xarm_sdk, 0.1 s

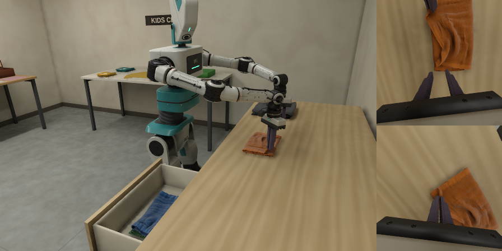R 590 -88 841, -1 0 -100, -72 69 1, 5. L 595 124 880, 4 0 -100, -100 -1 -4, 40. Base. Camera 740 -1341 1436, -41 84 -36, 91 42 -3
right.set_servo_cartesian([590.4, -88.1, 841.2, 179.6, -0.4, -133.9])
right.set_gripper_position(32)
left.set_servo_cartesian([594.9, 124.5, 880.2, -177.9, -0.1, -89.6])
left.set_gripper_position(263)
base.move(0.0, 0.0, 0.0)

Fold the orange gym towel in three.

right.set_servo_cartesian([590.4, -88.0, 841.2, 179.6, -0.4, -134.0])
right.set_gripper_position(37)
left.set_servo_cartesian([593.3, 119.4, 879.2, -178.4, -0.1, -91.6])
left.set_gripper_position(196)
